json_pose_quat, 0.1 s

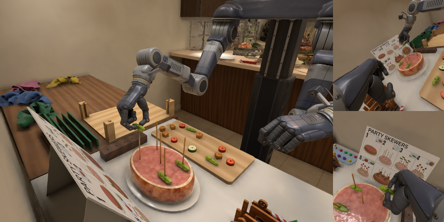R 677 -107 183, 1 31 -95, 100 -1 0, 4, tips 17 32 106, 18 58 108, 6 44 68, -10 42 60, -21 40 54. L 495 210 193, 27 -40 -88, -78 45 -44, 13, tips 17 -27 106, 17 -66 108, 7 -44 74, -10 -40 66, -21 -39 60. Base. Camera 965 328 489, -62 -66 -43, -73 68 1
{"right": {"position": [0.677, -0.107, 0.183], "rotation": [0.108, -0.701, -0.696, -0.112], "gripper": 0.004, "thumb": [0.017, 0.032, 0.106], "index": [0.018, 0.058, 0.108], "middle": [0.006, 0.044, 0.068], "ring": [-0.010, 0.042, 0.060], "little": [-0.021, 0.040, 0.054]}, "left": {"position": [0.495, 0.210, 0.193], "rotation": [0.025, -0.464, 0.851, -0.246], "gripper": 0.013, "thumb": [0.017, -0.027, 0.106], "index": [0.017, -0.066, 0.108], "middle": [0.007, -0.044, 0.074], "ring": [-0.010, -0.040, 0.066], "little": [-0.021, -0.039, 0.060]}, "base": [0.000, 0.000, 0.000]}

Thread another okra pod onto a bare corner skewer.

{"right": {"position": [0.677, -0.107, 0.164], "rotation": [0.108, -0.701, -0.696, -0.113], "gripper": 0.002, "thumb": [0.017, 0.033, 0.105], "index": [0.019, 0.056, 0.107], "little": [-0.022, 0.040, 0.054]}, "left": {"position": [0.495, 0.209, 0.193], "gripper": 0.012, "thumb": [0.018, -0.027, 0.106]}}
